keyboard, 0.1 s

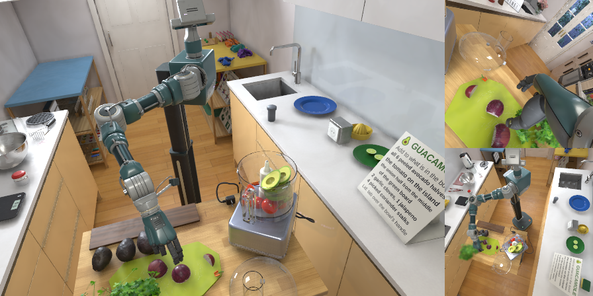R -212 744 554, 1 100 0, 56 0 -83, 74, tips 15 3 125, 23 92 126, 6 92 125, -10 40 65, -21 39 59. Base. Camera 886, -4 56 83, 100 7 0

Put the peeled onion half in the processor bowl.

> d2 f12 q2 z2
